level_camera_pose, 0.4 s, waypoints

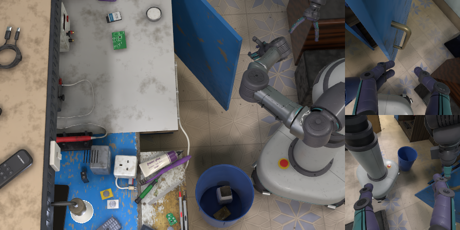R 432 1645 960, -31 62 -72, -95 -17 26, 83, tips 0 -50 96, 8 49 97, -8 49 97. L 264 1727 940, -39 83 40, 64 -7 77, 28, tips 0 23 96, 8 -17 97, -8 -16 97. Camera 2367, -2 93 37, 100 2 0
R608911490469562428405483526083t500500500i500500500m500500500 L566932485461583540564493577028t500500500i500500500m500500500

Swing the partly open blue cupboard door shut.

L557921501454579542566499575013t500492500i500508500m500508500
